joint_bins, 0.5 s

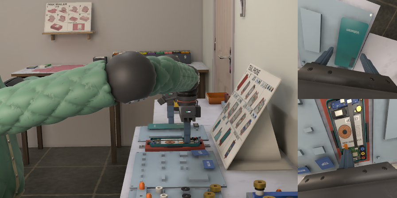R joints 106 -7 -100 84 -73 81 -105, 649 356 853, 0 0 -100, -22 98 0, 0. L joints 129 92 -117 119 94 -100 41, 548 597 867, 0 0 -100, -23 97 0, 84. Torso joints 448. Camera 856 -1072 1269, -23 96 -19, 97 23 -3

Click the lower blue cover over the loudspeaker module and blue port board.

128 129 128 129 128 128 126 0 128 128 128 128 128 128 128 195 128
